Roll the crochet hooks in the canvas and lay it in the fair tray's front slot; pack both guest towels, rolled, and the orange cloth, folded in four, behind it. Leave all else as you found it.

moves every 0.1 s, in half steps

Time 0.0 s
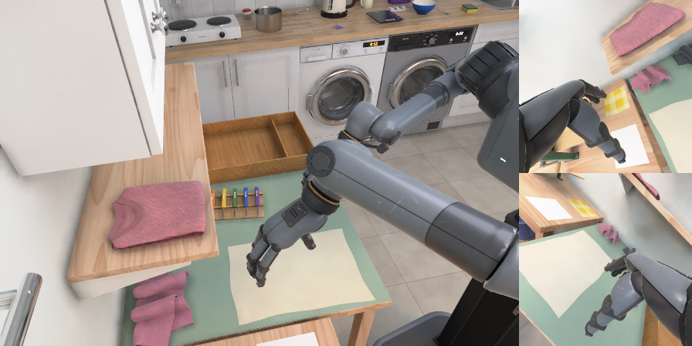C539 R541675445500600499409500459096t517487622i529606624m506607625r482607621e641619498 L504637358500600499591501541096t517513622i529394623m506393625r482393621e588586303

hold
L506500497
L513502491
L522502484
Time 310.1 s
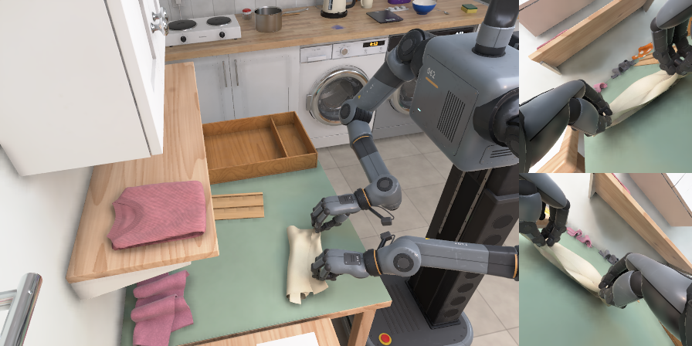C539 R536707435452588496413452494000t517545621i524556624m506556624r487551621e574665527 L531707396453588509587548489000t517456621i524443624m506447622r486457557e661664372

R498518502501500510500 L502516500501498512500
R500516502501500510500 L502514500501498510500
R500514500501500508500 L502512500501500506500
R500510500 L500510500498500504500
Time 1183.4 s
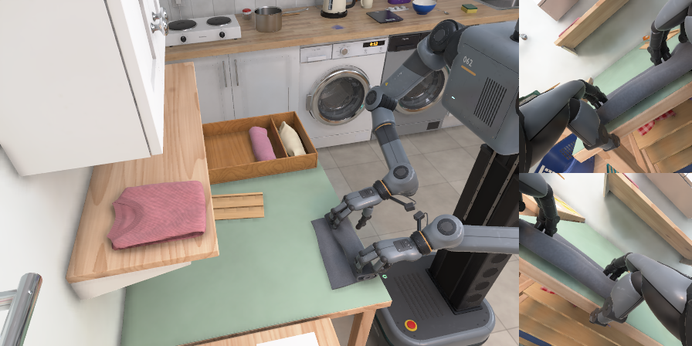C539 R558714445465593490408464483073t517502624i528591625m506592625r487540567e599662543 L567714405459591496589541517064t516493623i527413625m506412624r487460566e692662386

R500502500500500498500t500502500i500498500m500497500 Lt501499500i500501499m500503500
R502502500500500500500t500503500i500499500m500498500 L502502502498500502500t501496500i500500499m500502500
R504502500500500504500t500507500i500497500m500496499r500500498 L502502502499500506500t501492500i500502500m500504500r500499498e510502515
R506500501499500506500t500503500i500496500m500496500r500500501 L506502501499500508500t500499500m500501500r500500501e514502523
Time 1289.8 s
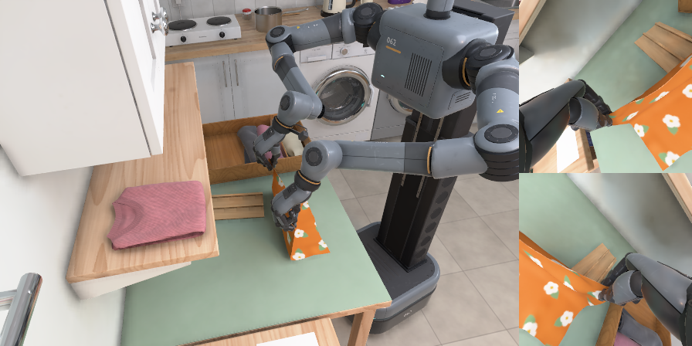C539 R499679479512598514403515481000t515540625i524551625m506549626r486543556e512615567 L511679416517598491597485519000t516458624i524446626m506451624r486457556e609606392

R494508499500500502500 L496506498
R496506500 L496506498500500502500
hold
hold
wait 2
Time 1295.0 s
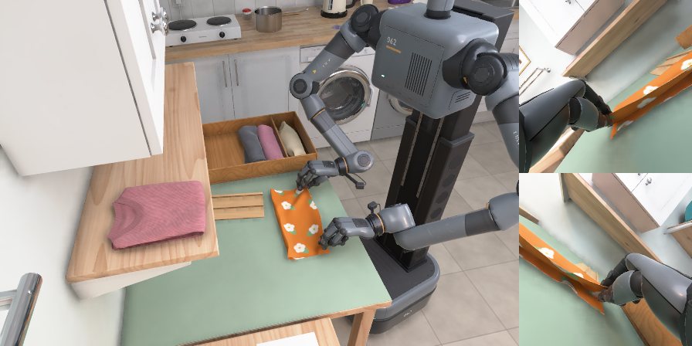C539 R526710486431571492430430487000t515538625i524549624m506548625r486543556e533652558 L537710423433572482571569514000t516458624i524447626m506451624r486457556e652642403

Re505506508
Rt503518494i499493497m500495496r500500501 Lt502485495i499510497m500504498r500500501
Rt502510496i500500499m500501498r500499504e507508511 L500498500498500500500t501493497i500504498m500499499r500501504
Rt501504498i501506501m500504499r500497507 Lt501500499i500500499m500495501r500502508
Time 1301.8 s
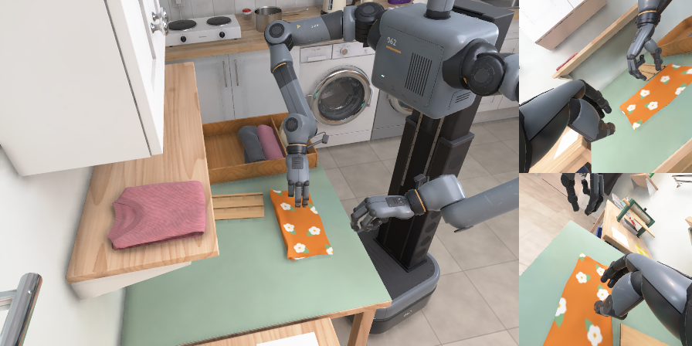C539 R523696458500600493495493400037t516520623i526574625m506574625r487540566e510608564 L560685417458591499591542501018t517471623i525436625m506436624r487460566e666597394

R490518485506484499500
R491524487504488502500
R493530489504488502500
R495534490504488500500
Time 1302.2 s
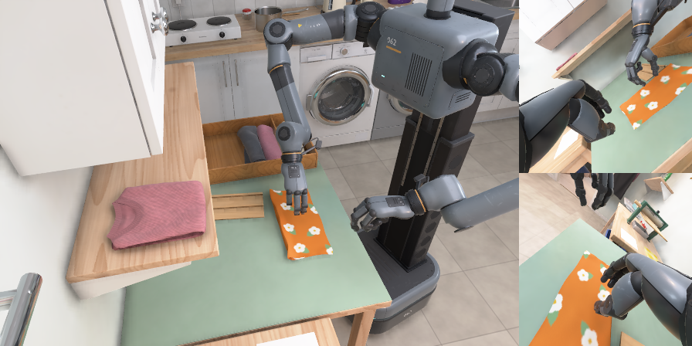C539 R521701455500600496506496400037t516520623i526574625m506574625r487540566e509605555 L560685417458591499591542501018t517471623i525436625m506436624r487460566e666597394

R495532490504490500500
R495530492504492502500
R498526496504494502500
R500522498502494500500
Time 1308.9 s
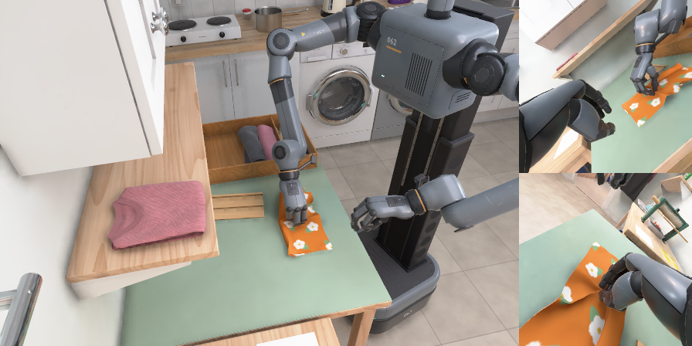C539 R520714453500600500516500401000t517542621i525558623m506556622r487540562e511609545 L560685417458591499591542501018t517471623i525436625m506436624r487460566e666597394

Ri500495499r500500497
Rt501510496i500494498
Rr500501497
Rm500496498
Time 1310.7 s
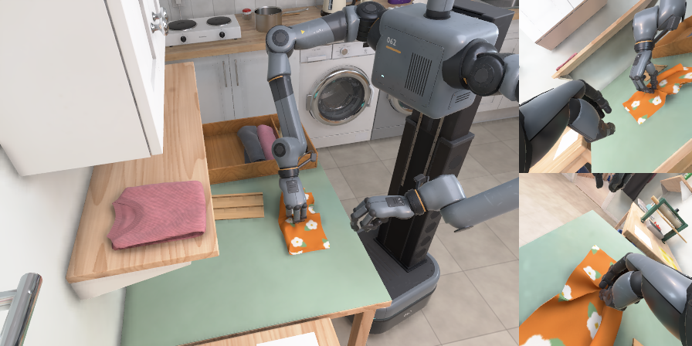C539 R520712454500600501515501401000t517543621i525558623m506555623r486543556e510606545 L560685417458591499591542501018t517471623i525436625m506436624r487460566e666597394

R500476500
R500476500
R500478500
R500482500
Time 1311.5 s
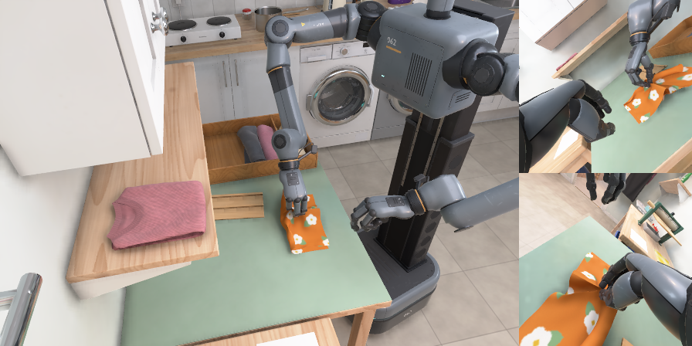C539 R520705454500600501515501401000t517543621i525558623m506555623r486543556e509600545 L560685417458591499591542501018t517471623i525436625m506436624r487460566e666597394

hold
hold
R500502500
R500506500
R500510502
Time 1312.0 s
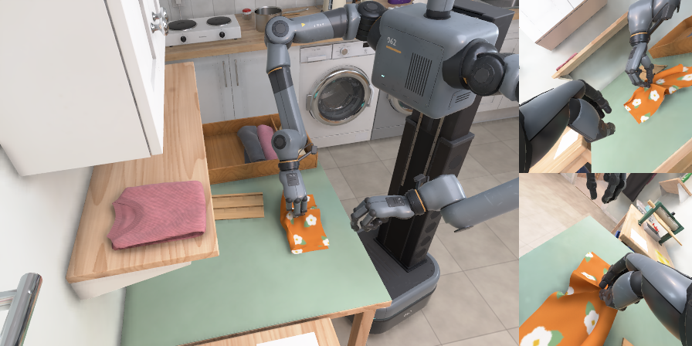C539 R520705454500600501516501401000t517543621i525558623m506555623r486543556e509600545 L560685417458591499591542501018t517471623i525436625m506436624r487460566e666597394

R500512502
R498516502
R498520502
R500520500498500500500
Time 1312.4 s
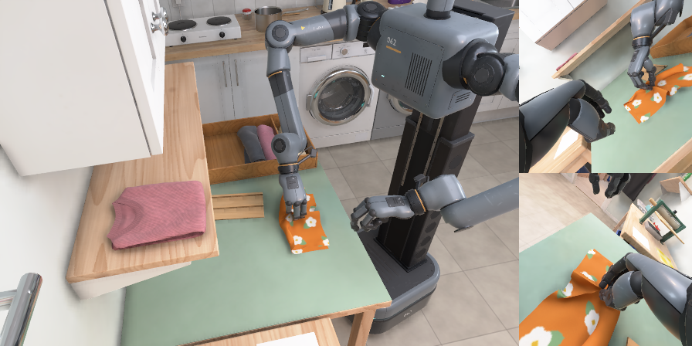C539 R520709454500600501515501401000t517543621i525558623m506555623r486543556e510603545 L560685417458591499591542501018t517471623i525436625m506436624r487460566e666597394

R498520500
R498516502
R500514502
R500510500
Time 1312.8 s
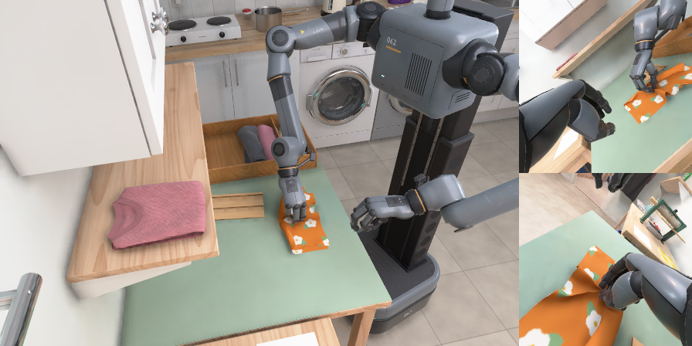C539 R519712454500600500515500401000t517543621i525558623m506555623r486543556e510607546 L560685417458591499591542501018t517471623i525436625m506436624r487460566e666597394

R500508500
R500506502
hold
hold
hold
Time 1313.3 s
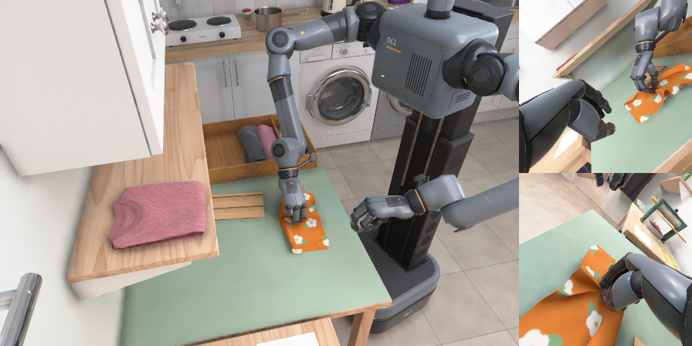C539 R519713454500600500515500401000t517543621i525558623m506555623r486543556e510608546 L560685417458591499591542501018t517471623i525436625m506436624r487460566e666597394

hold
R500502500500502498500
R500504500
hold
Rt501509497
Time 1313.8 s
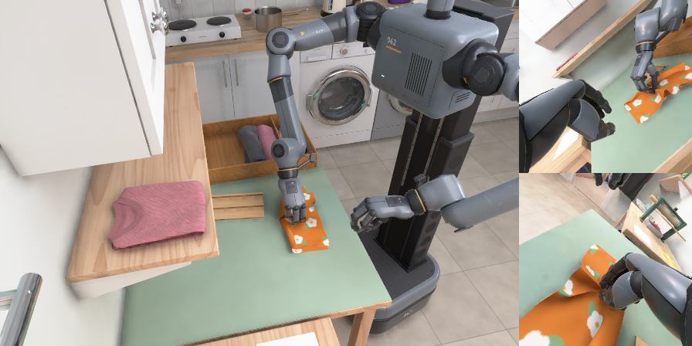C539 R519714454500600500515500401000t517543621i525558623m506555623r486543556e510609546 L560685417458591499591542501018t517471623i525436625m506436624r487460566e666597394

Rt501507498i500495499m500498499r500500501
Rt500501500i500498500m500501500r500499504
Rt500490502i500503501m500507502r500498508
R500502500t499487502i500505501m500508502r500500507
R500500500498500500500t500488502i500505501m500507502r500499505
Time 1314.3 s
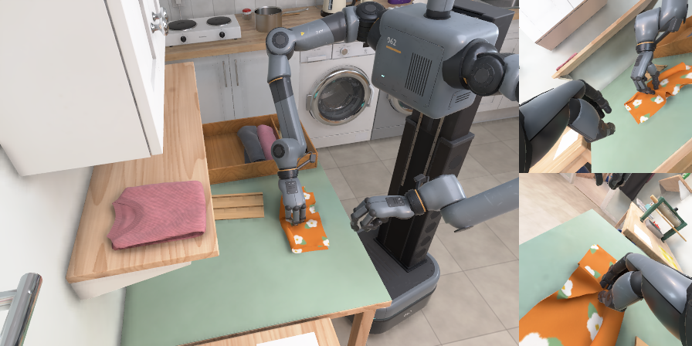C539 R519714454500600500515500401008t517536623i525560624m506560624r487541563e510609546 L560685417458591499591542501018t517471623i525436625m506436624r487460566e666597394

R500500500t500494501r500499503
Rm500501500
hold
R500502500t500497500i500503500m500502500
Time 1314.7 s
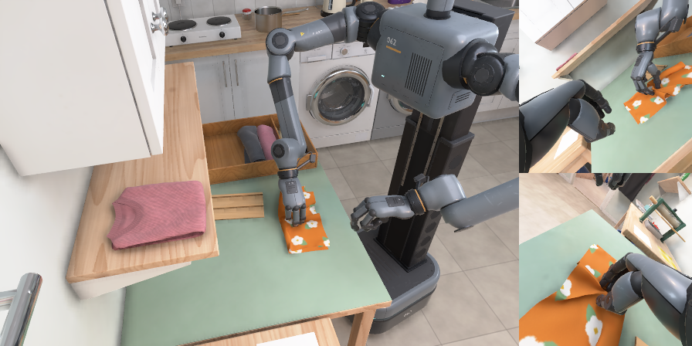C539 R519714454500600499515499401016t517530624i525563625m506563625r487540566e510610547 L560685417458591499591542501018t517471623i525436625m506436624r487460566e666597394

Rt500496500
R500502500m500502500
hold
Rt500494500i500504500m500503500
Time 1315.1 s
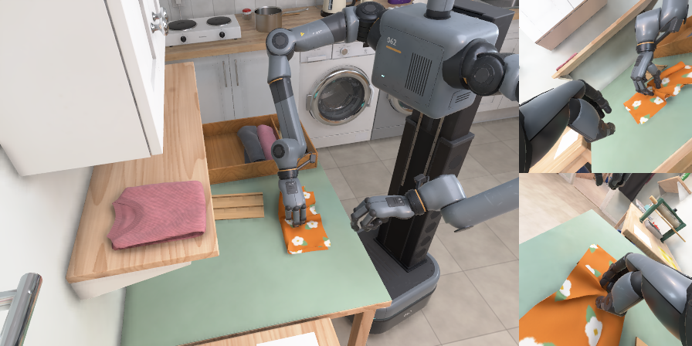C539 R519714454500600499515499401021t517528623i525565625m506566625r487540566e510610547 L560685417458591499591542501018t517471623i525436625m506436624r487460566e666597394

Rm500503500
Rt499494501i500504500
hold
Rt500493501i500505500m500504500
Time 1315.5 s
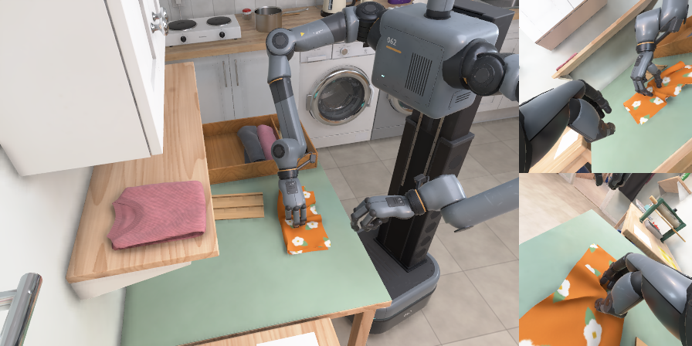C539 R519714454500600499515499401029t517523624i526570625m506568625r487540566e510610547 L560685417458591499591542501018t517471623i525436625m506436624r487460566e666597394

Rt500494500i500503500
Ri500501500
hold
R500500500t500495500i500502500m500503500
Rt500495500
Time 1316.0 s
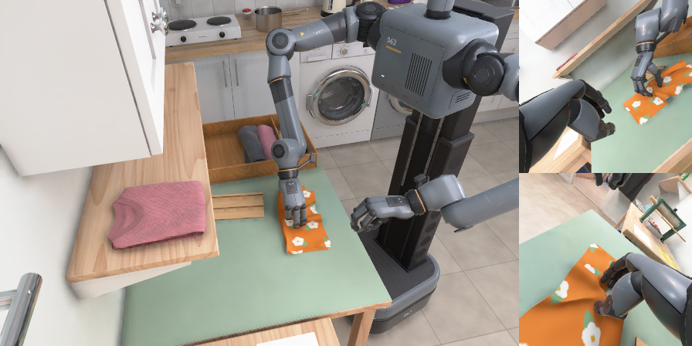C539 R519714454500600499515499401037t517519623i526572625m506572625r487540566e510610547 L560685417458591499591542501018t517471623i525436625m506436624r487460566e666597394

Rt500493500i500505500m500504500
Rm500503500
Ri500502500
R500502502
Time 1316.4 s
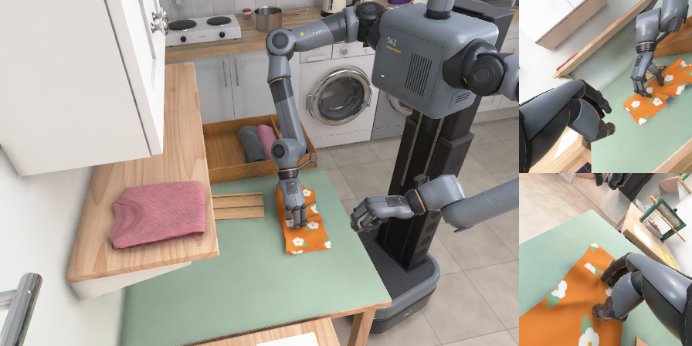C539 R519714454500600499515499401047t517513623i526576625m506576625r487540566e510610547 L560685417458591499591542501018t517471623i525436625m506436624r487460566e666597394

Rt500497500i500503500m500503500
hold
Rt501495500i500505500m500505500
Rt501495500
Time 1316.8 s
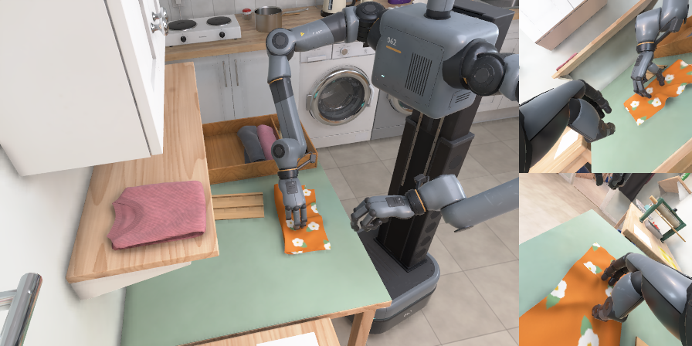C539 R519714454500600499515499401052t517511623i527579625m506580625r487540566e510610547 L560685417458591499591542501018t517471623i525436625m506436624r487460566e666597394

hold
Rm500502500
Rt500496500i500503500m500505500
Rm500505500
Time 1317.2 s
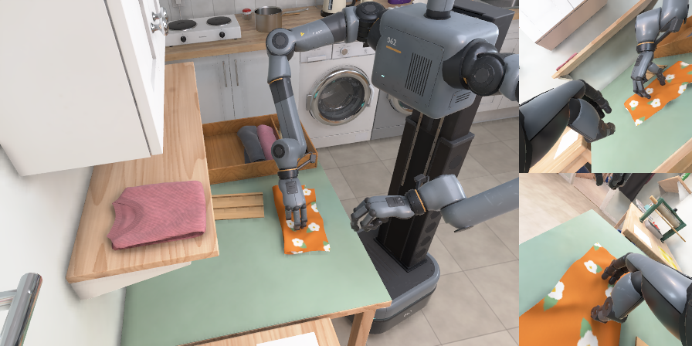C539 R519714454500600499515499401058t517508623i527582625m506583625r487540566e510610547 L560685417458591499591542501018t517471623i525436625m506436624r487460566e666597394

Rm500504500
Ri500501500m500503500
R498500500t500495500i500503500m500505500
hold
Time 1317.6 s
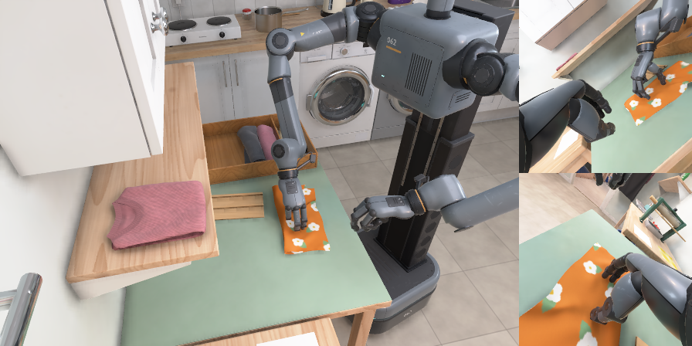C539 R519714454500600499515499401066t517505624i527586625m506589624r487540566e510610547 L560685417458591499591542501018t517471623i525436625m506436624r487460566e666597394

Rm500502500
R500502500i500501500m500499500
Rt499500500i500499500
Rt500507500i500497500m500497500r500500499
R500500500t500512500i500494500m500495500r500500497
Rt501515500i500494500m500494500
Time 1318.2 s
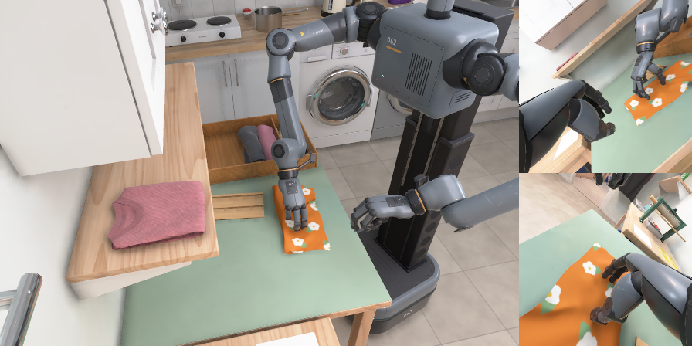C539 R519714454500600499515499401061t517508624i527584625m506587624r487540565e510610547 L560685417458591499591542501018t517471623i525436625m506436624r487460566e666597394

Rt500510500i500495500m500495500r500500497
R500502500i500496500m500496500r500500497
Ri500496500m500496500r500500497
Rt500501500
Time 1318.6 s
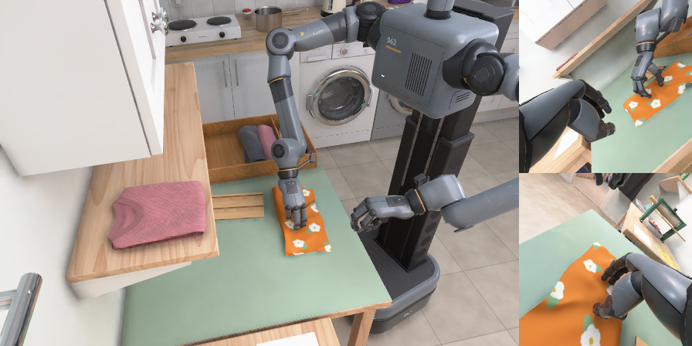C539 R519714454500600499515499401047t517516624i526578625m506581624r487540561e510610547 L560685417458591499591542501018t517471623i525436625m506436624r487460566e666597394

Rt500495500i500504500m500501500r500500506
Rt500488500i501510500m500508500r500500506
Rt500487500i501510500
Rt500488499
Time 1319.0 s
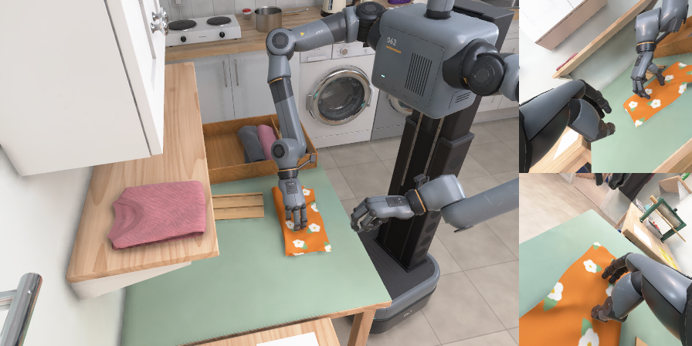C539 R519714454500600499515499401058t517510624i527584625m506584625r487540566e510610547 L560685417458591499591542501018t517471623i525436625m506436624r487460566e666597394

hold
hold
Rt500499500
Rt500503501
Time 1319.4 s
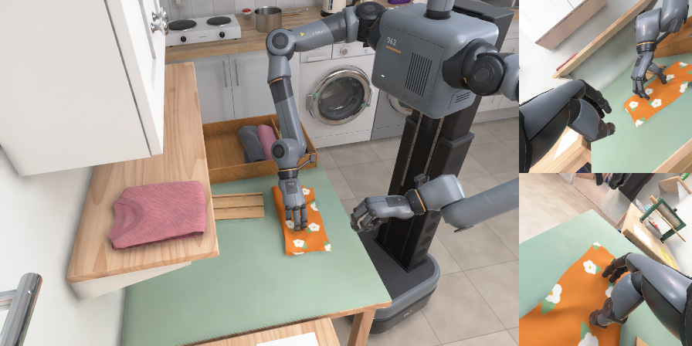C539 R519714454500600499515499401070t517501623i527587625m506587624r487540566e510610547 L560685417458591499591542501018t517471623i525436625m506436624r487460566e666597394

Rt500505501
R500498500 L498500500500500498500
R500494500t500505500m500501500 L496502500i500499500m500499500
R500490500 L494502503502500498500
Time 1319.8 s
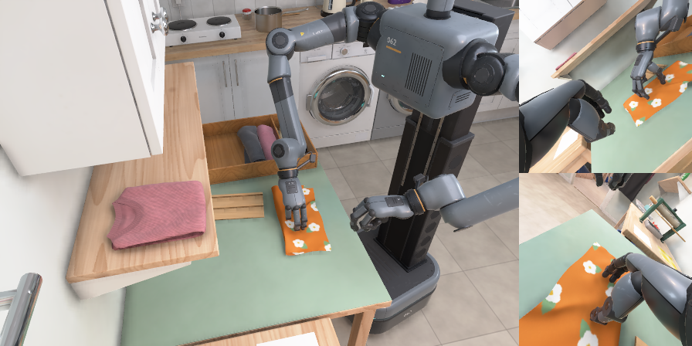C539 R519714454500600499515499401065t517506624i527587625m506588624r487540566e510609547 L559685417458591499591542501019t517471623i525436625m506436624r487460566e666597394

R500488500t500501500 L492502503502498496500t500502500i500498500m500498500
R500484500502502500500t500499500 L490502501500498496500i500499500m500499500
R500482500t500505500i500495500m500495500 L488504503500498496500t500502500i500498500m500498500
R500482500500502500500t500505500 L486506503499498494500i500499500m500499500
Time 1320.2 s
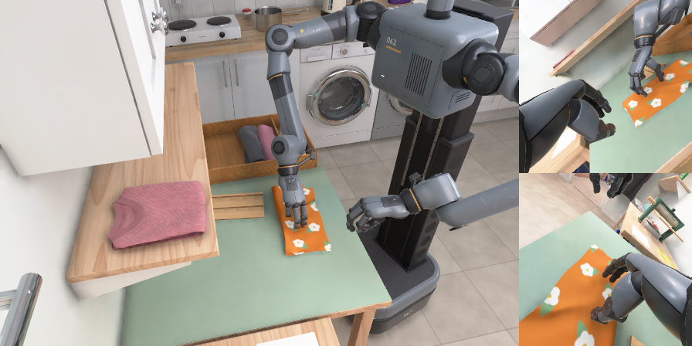C539 R519710454500600500514500401062t517507624i527586625m506587624r487540566e510606547 L557686418461592499592539502022t517473623i525434625m506434624r487460566e665599393

R500484502500502500500i500495500m500495500 L484506504501498492500t500502500i500498500m500498500
R500484502500504500500t500504500i500495500m500495500 L482506504501498494500
R500488502500510500500t500504500m500495500 L481508506499498494500t500503500i500498500m500497500
R501492506500520500500t500504500i500498500m500498500 L479510506499498492500i500498500m500498500
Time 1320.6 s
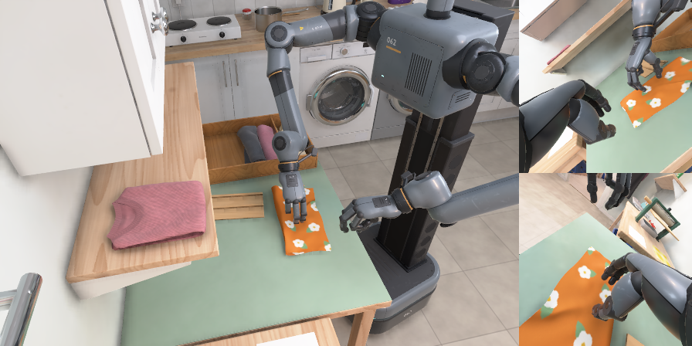C539 R519707454500600500509500400050t517513624i527580625m506580624r487540566e509606550 L554688419466594499594534504026t517475623i525432625m506432624r487460566e661603392

R499492510500528500500t500501500i500499500m500499500 L477510506501500490500t500503500i500497500m500497500
R499492512500532500500 L475512507499498490500
R500494516500532500500 L473514511499498492500t500503500i500497500m500498500
R498494518500532500500 L471514511501498492500
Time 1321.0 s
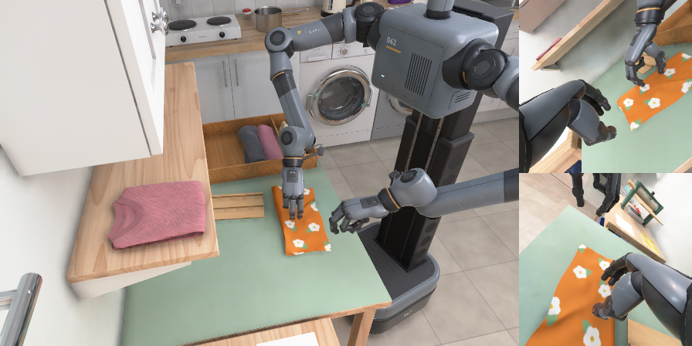C539 R519705457501600500486500401048t517515624i526579625m506579624r487540566e511614559 L548690421473596499596527504032t517478623i526429625m506429624r487460566e655606390

R498494520500532500500 L469514509501498490500t500503500i500498500m500497500
R499494524500532500500 L469516509499498490500m500498500
R499494526500532500500e509518527 L467516509499498492500t500503500i500497500m500497500
R499496526500532502500e508516523 L467516511499500492500i500498500
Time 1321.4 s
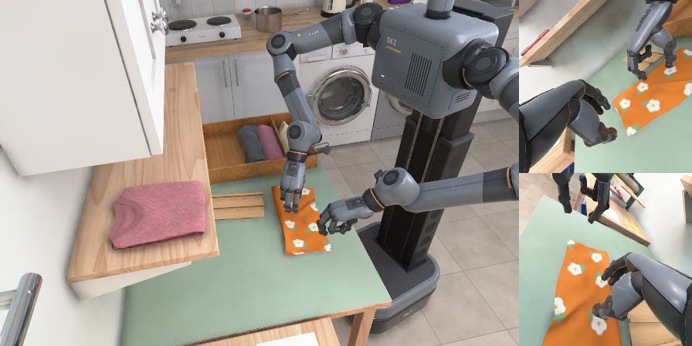C539 R519704462501600500462500407048t517514624i526579625m506579624r487540566e513619566 L541694423480598499598520506038t517480623i526426625m506426625r487460566e645610389

R500496524500532502500e508516519 L469518511501500490500t500502500i500497500m500497500
R501496526500532500500 L469518509501498490500
R499496526500532500500t500499500i500501500m500501500 L471516509499498492500t500503500i500498500m500498500
R499498524500532500500 L473516509499498492500
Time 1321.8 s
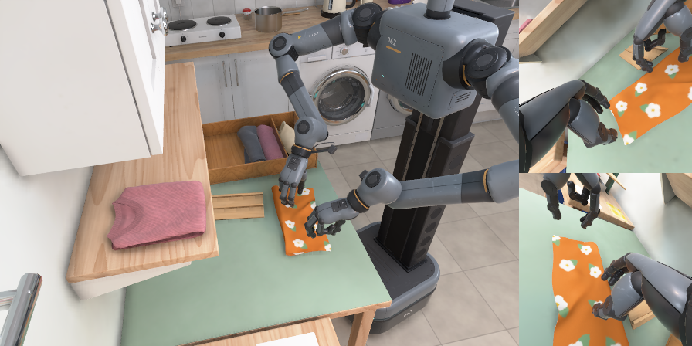C539 R518703468500600500441500420048t517514624i526579625m506579624r487540566e515623571 L535698425487599499599513507043t517483623i526423625m506423625r487460566e635612388

R500500522500532500500 L477516508501498492500t500503500i500497500m500498500
R500498520500532500500 L481516506501498492500m500498500
R502500518502532500500e504512500 L482514504499498492500t500502500m500498500
R502500516502530500500 L486514503499498492500i500499500
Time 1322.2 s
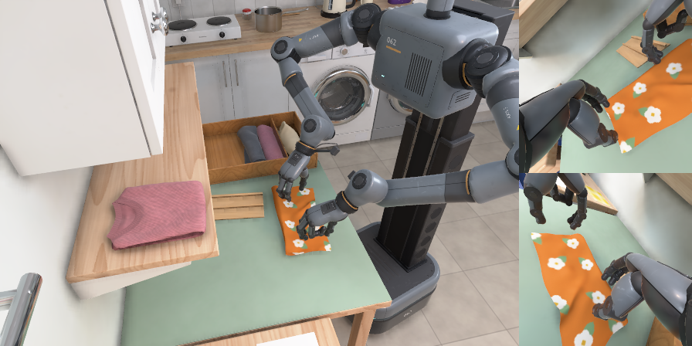C539 R518703472500600500423500437049t517514624i527580625m506580624r487540566e517626572 L530702426493600500599507508048t516485623i526421625m506421625r487460566e627614389

R499502512500526500500 L488512503m500499500
R499504512500524500500 L490512503502500498500
R501506512500524500500 L492512503502500498500
R503508512500524500500 L492512501500500498500
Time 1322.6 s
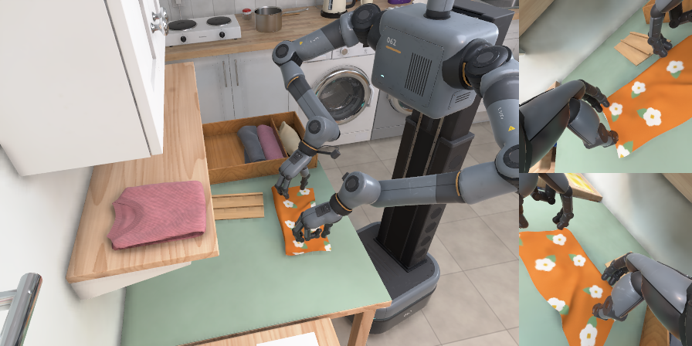C539 R518703475500600500412500453049t517514624i527580625m506580624r487540566e518630572 L528705427496600500600504509049t516486623i527420625m506420625r487460566e624615390

R501510512500524500500 L492514501500500498500
R499512510500522500500e505514489 L494514503500500498500
R501516508500522500500 L494512501500500498500
R501518510502524500500 L494512501500500498500
